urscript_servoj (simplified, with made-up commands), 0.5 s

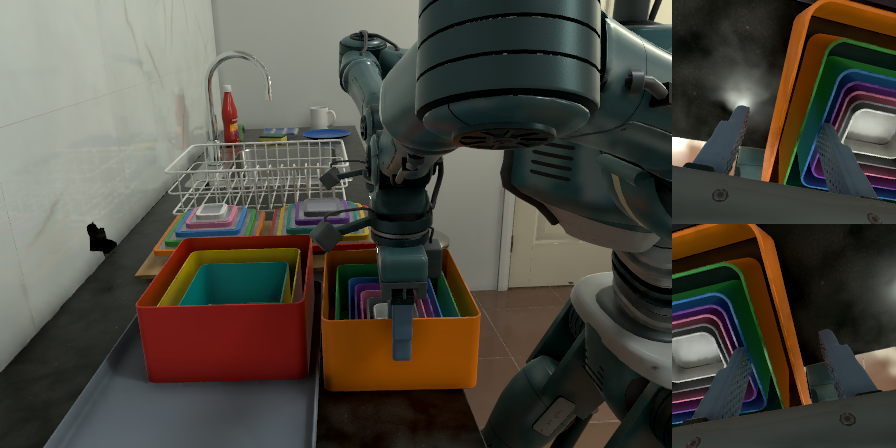R joints 102 33 -107 131 -90 74 99, 304 -87 76, 0 2 -100, -4 -100 -2, 59. L joints 112 35 -118 132 -86 66 89, 312 111 76, 0 -2 -100, -4 -100 2, 59. Torso joints 395. Base. Camera 390 679 415, -1 -94 -33, -100 3 -3
right: servoj([1.7752, 0.5755, -1.8701, 2.2863, -1.5676, 1.2983, 1.7254])
right: rq_move(117)
left: servoj([1.9574, 0.6081, -2.0661, 2.2954, -1.4991, 1.1512, 1.5534])
left: rq_move(118)
set_torso([0.395])
set_base([0.000, 0.000, 0.0000])

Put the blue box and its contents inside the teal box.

right: servoj([1.9373, 0.6130, -1.7313, 2.2526, -1.3028, 1.4253, 1.6391])
right: rq_move(121)
left: servoj([2.1085, 0.6577, -1.9226, 2.2566, -1.2386, 1.3121, 1.4410])
left: rq_move(122)
